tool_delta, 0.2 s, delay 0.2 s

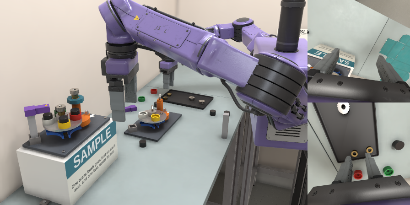R 63 587 1530, 0 100 -1, -49 -1 -87, 34. L -71 329 723, 0 100 0, -20 0 -98, 94. Base. Camera 653, -1 41 91, 100 1 0

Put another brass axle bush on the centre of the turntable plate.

R496486519500499497500 L500501500 B500500500
